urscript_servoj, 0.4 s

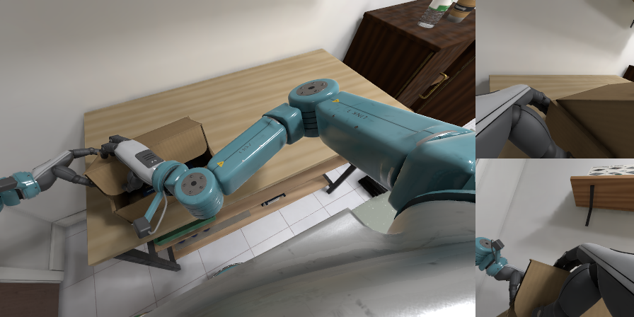R joints 76 16 -102 121 -19 -73 119, 436 117 181, 41 63 -66, 79 10 60, 63, tips 16 7 124, 21 85 125, 4 85 125. L joints 46 48 -49 77 118 -43 -5, 550 200 73, -18 -80 -58, -98 22 1, 86, tips 15 3 124, 21 -98 125, 4 -97 125. Torso joints 291. Base. Camera 138 -30 534, 50 -24 -83, -42 -91 0
servoj([1.3224, 0.2858, -1.7845, 2.1189, -0.3358, -1.2729, 2.0734]) # right
rq_move(87) # right
set_thumb([0.016, 0.007, 0.124]) # right
set_index([0.021, 0.085, 0.125]) # right
set_middle([0.004, 0.085, 0.125]) # right
servoj([0.8108, 0.8406, -0.8583, 1.3373, 2.0624, -0.7550, -0.0868]) # left
rq_move(28) # left
set_thumb([0.015, 0.003, 0.124]) # left
set_index([0.021, -0.098, 0.125]) # left
set_middle([0.004, -0.097, 0.125]) # left
set_torso([0.291])
set_base([0.000, 0.000, 0.0000])

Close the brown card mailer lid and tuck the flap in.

servoj([1.2587, 0.2767, -1.8368, 2.0379, -0.4811, -1.2457, 2.1182]) # right
rq_move(91) # right
set_thumb([0.013, 0.009, 0.124]) # right
set_middle([0.005, 0.085, 0.125]) # right
servoj([0.8094, 0.8420, -0.8590, 1.3420, 2.0618, -0.7528, -0.0843]) # left
rq_move(30) # left
set_thumb([0.015, 0.004, 0.124]) # left
set_index([0.021, -0.097, 0.125]) # left
